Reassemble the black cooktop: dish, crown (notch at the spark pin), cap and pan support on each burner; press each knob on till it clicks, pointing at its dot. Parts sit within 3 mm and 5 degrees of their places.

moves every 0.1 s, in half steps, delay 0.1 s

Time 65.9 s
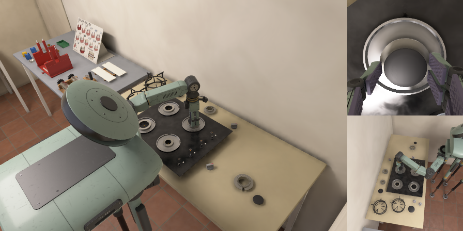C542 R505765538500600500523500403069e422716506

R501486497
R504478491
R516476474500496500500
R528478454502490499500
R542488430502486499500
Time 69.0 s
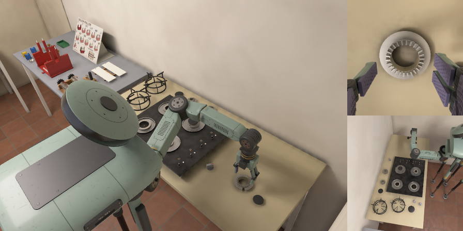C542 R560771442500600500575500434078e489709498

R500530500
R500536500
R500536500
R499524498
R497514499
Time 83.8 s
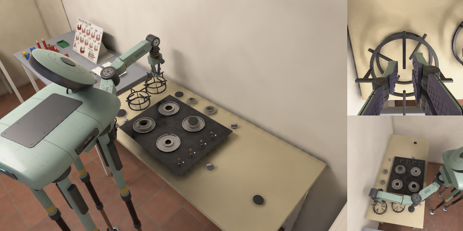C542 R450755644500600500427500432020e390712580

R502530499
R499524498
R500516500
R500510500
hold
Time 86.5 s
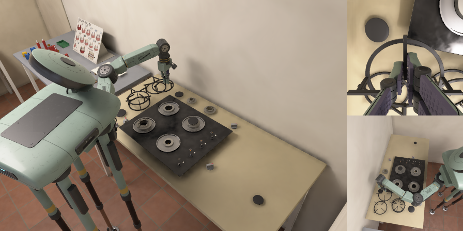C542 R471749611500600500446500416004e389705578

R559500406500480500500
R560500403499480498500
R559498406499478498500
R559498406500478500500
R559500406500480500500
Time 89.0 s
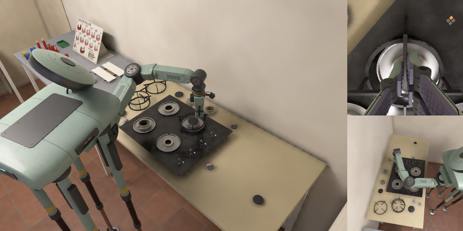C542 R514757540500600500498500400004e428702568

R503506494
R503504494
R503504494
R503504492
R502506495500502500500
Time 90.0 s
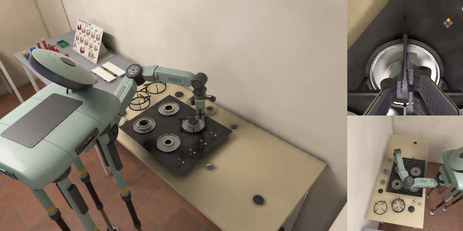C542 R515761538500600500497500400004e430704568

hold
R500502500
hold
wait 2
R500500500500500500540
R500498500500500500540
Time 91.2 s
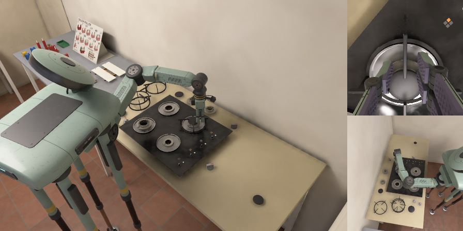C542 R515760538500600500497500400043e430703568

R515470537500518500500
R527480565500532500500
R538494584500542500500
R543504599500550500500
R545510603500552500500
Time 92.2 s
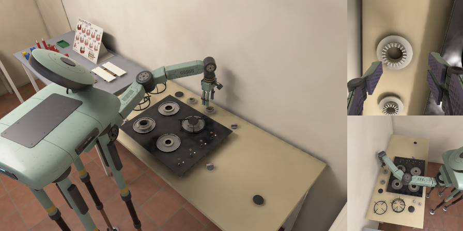C542 R532765577499600499434499425064e445716563

R505524509
R501508502
hold
R500502500500500500500
hold
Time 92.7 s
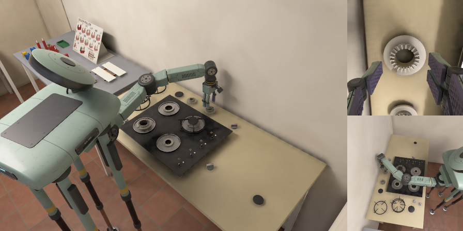C542 R533770579500600500432500427064e445717564

hold
R500504500
R500508500
R498520501
R499532503
R501538502
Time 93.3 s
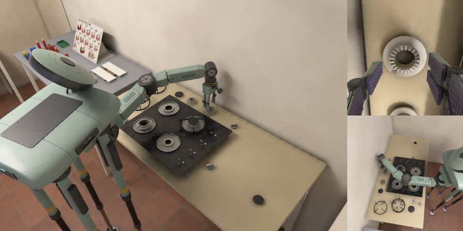C542 R533773579500600500432500427064e444719564

R500536500
R500526500
R500514500
hold
hold
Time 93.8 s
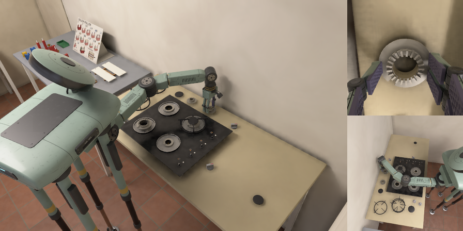C542 R533780579500600500432500427064e444722565

hold
R500500500500500500475
hold
hold
hold
hold
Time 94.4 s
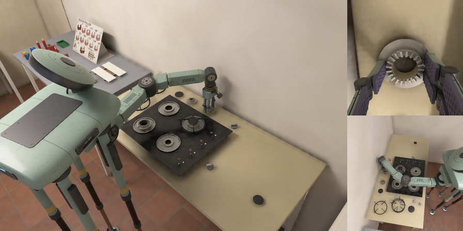C542 R533780579500600500432500427050e444722565

hold
hold
hold
R497494499500498500500
R493486499500494500500
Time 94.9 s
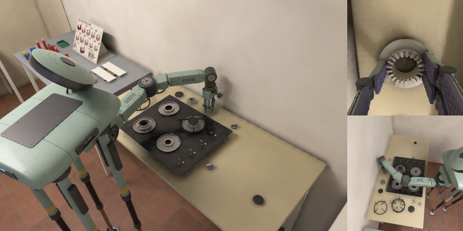C542 R533780579500600500432500427050e444722565

R479464500500482500500
R462436497500464500500
R444420498500448500500
R433416497500438500500
R430436496498434501500
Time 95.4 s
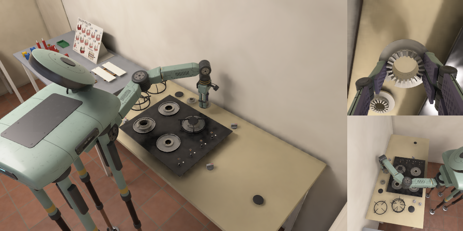C542 R521763579501600501464501407050e432712570

R428464497498432501500
R428486497498432501500
R427496495498430501500
R427498495498432501500
R427500495498432501500
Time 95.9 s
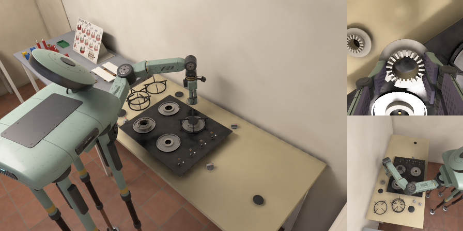C542 R502758578501600500527500404050e411705575

R428500497498432501500
R428500497498432501500
R427500495498432501500e431504507
R429500494500432500500e433510506
R430504496501432502500e434496499
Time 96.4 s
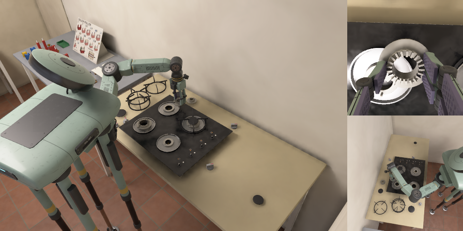C542 R482758577501600500579500439050e392702577

R433504497499436503500e436502498
R444510496498446501500e447520503
R459520499498460501500e462518502
R475520500498476501500e477508499
R490514498500490500500e491506500
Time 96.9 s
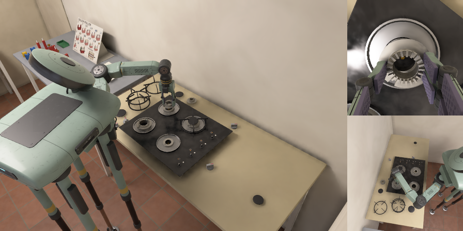C542 R469761576500600500598500479050e379705577

R497508499e498504501
hold
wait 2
R500502500
R500506500
R500510500
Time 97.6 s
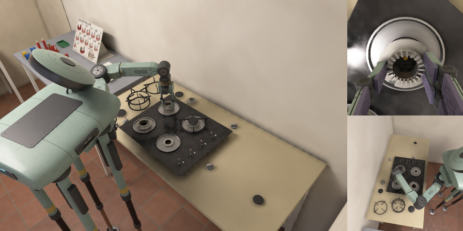C542 R469763576500600500598500480050e378705577

R500510500
R500510500
R500510500
R500510500
R500510500
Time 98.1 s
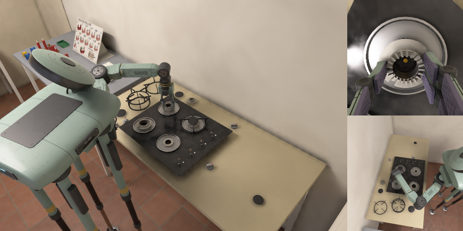C542 R469766576500600500598500480050e378707577

R500508500
hold
hold
R500502500501500502523
R500500500
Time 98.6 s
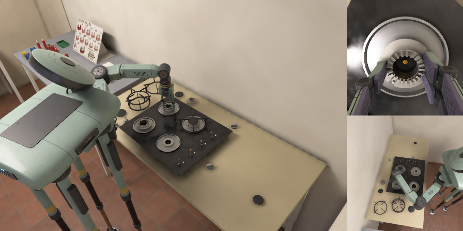C542 R469767576501600500598499480050e378707577

R500498500
R501494502
R503488505500498500500
R504482512
R510474531500496500500
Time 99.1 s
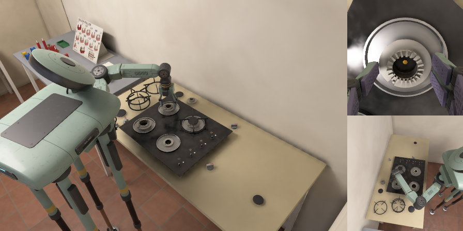C542 R469765577500600500598500481073e379706577

R517470554500492500500
R524480576500488500500
R528496587500486500500
R531500594500486500500
R531502594500486500500
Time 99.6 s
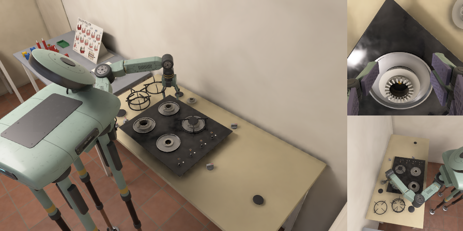C542 R475760595500600499600500490073e388706578

R530502595502486499500
R530508595502486499500
R529522589502486499500
R528538578504488500500
R518546556504492500500
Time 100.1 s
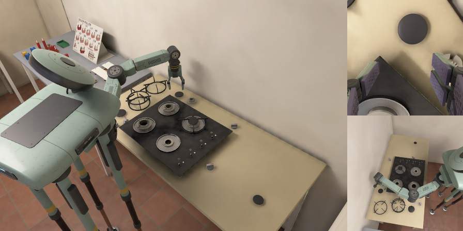C542 R483764619500600498600500503073e405712579

R511546535
R504534516502498499500
R503520505502498499500
R501508502
hold
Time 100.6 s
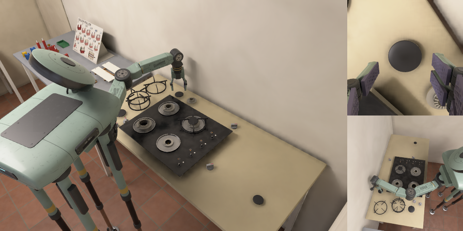C542 R485772626500600500600500507073e408716579

hold
hold
R500504500
R500510500
R498522501
R498532501
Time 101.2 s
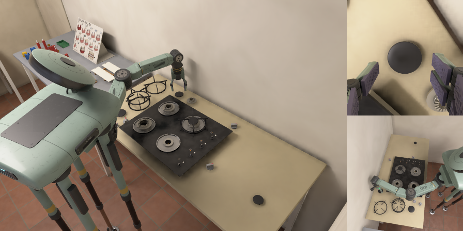C542 R485774626500600500600500507073e408717580

R500536500
R500534500
R500526500
R500514500
hold
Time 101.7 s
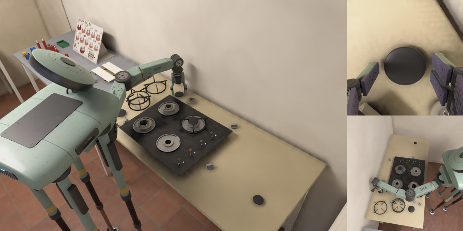C542 R485782626500600500600500507073e407721580

hold
hold
R500500500500500500475
hold
hold
hold
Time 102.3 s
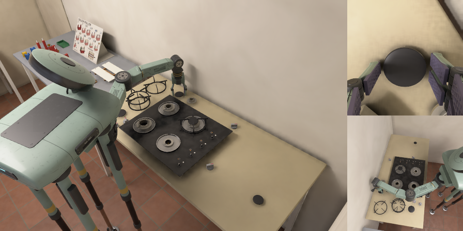C542 R485782626500600500600500507061e407721580

hold
hold
hold
hold
R500496500
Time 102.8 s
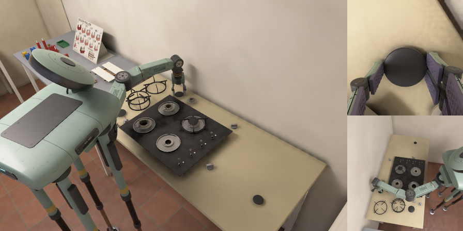C542 R485782626500600500600500507058e407721580

R499488498500502500500
R495468487500506500500
R490444472500512500500
R486426456500520500500
R482418440498528501500
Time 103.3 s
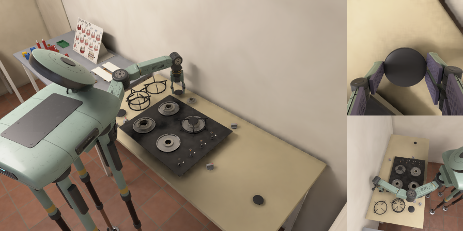C542 R483771620500600501600500497058e402714580

R476428429498532501500
R475444423498534501500
R472462417498536501500
R475484418498536501500e456494498
R475496418496536502500
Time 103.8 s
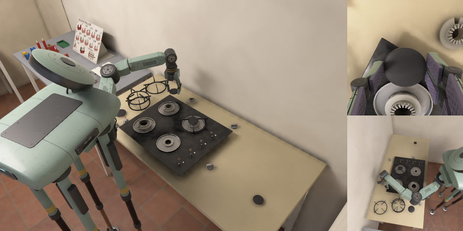C542 R477758602500600501595500469058e391706578

R475500418496538502500
R474502421498536501500
R475504423498534501500
R481508438498528501500
R488514456497520499500
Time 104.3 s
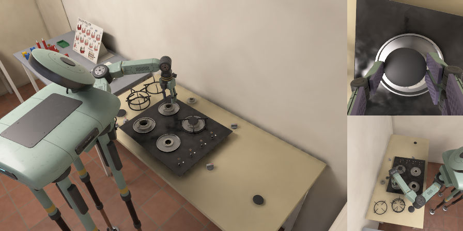C542 R470759579500600501579501438058e380706577

R494514476497512499500
R497510490
hold
hold
hold
R500502500
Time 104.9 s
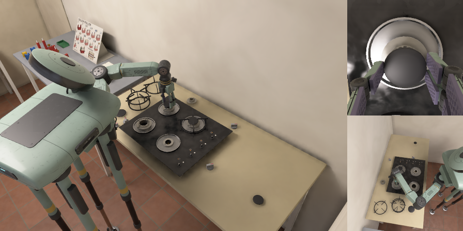C542 R469761576500600500575500434058e379707578

R501506502
R499510503
R500510500
R500508500
R500506500
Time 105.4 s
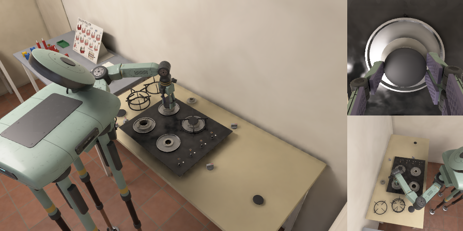C542 R469764576500600500575500434058e379708578

R500508500
R500508500
R500506500
hold
hold
R500502500500500500512
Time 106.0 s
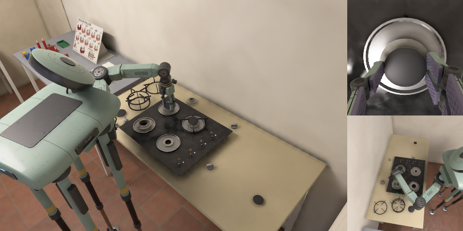C542 R469765576500600500575500434058e379709578

R500500500
R500498500
R499494498
R500486500
R499480503
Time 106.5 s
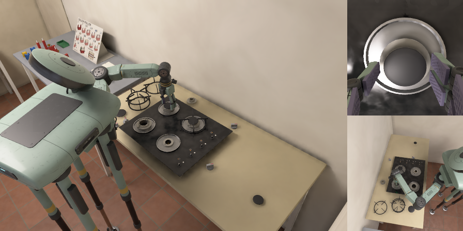C542 R469764576500600500575500434070e379708578

R498476517500504500500
R492478536500508500500
R486486564498514501500
R483496588500520500500
R481502601501524502500
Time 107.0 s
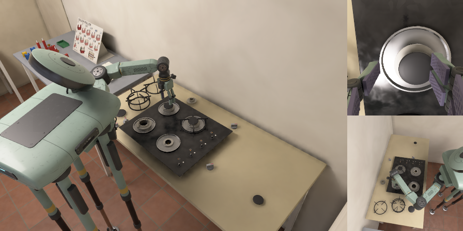C542 R467759587500600499570499428070e377709578

R478500604501526502500
R478500609500526500500
R480502608502524499500
R477500611502526499500
R476500610503526501500
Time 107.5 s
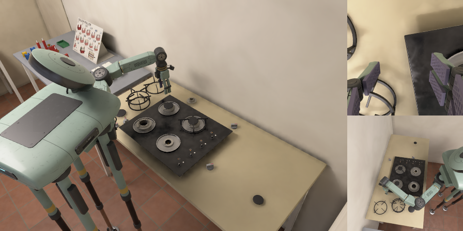C542 R461759616500600499551499414070e381713579

R478500609503526501500
R482500607502524499500
R480504608502524499500
R482508595503522501500
R486514573503518501500
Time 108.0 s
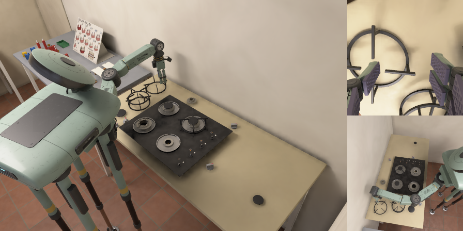C542 R455760645500600498529498404070e398715580

R493520547504512500500
R496518527
R500510509
hold
hold
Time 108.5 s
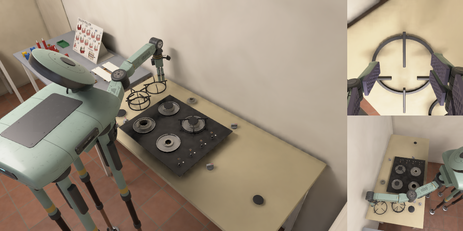C542 R454764654500600500522500403070e403717580

hold
R500502500500500500460
R500504500500500500460
R500510500500500500460
R498516501500500500460
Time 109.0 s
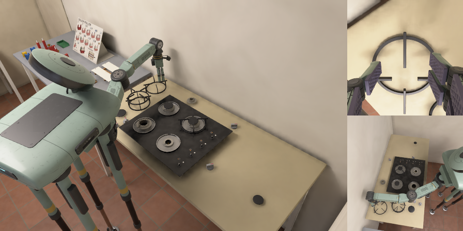C542 R454765654500600500522500403059e403718580

R498522501500500500461
R500524500
R500526500
R500526500
R498524501
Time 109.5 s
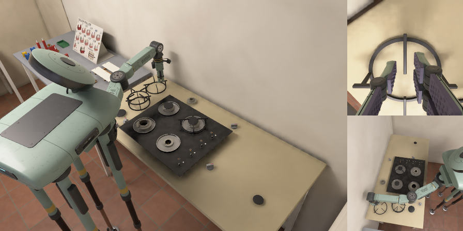C542 R454771654500600500522500403020e401721581

R500518500
R500510500
hold
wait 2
R502500499500500500479
hold
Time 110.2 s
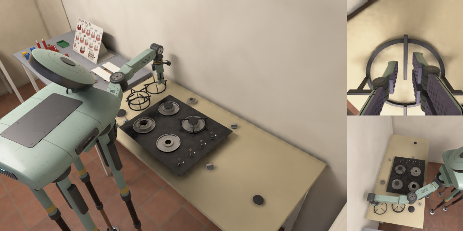C542 R453774654500600500522500403020e400722581

R500500500
hold
hold
hold
hold
hold
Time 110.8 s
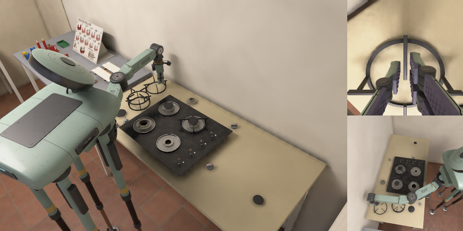C542 R453774654500600500522500403005e400722581

hold
hold
hold
hold
R500496500
